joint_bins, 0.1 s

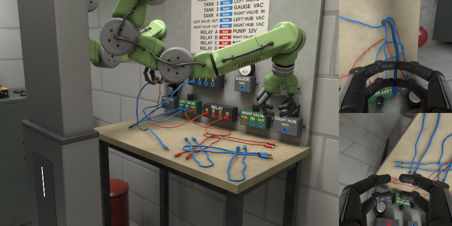R joints 49 -31 83 58 155 135 -37, 406 -417 179, 33 24 -91, -58 82 0, 13, tips 18 -15 130, 18 14 130, -18 15 130, -18 -14 130. L joints 2 -21 81 56 51 -150 -42, 485 257 205, 4 17 -98, 11 98 18, 0, tips 19 9 130, 18 -6 131, -18 -9 130, -18 8 129. Torso joints 820. Base. Camera -517 -888 395, 68 70 -21, 72 -70 0

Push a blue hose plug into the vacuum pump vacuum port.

128 128 128 128 128 128 128 27 128 128 128 128 128 128 128 128 128 128 128 128 128 153 114 114 122 134 125 0 128 128 128 128 128 128 128 128 128 128 128 128 128 128 128 128
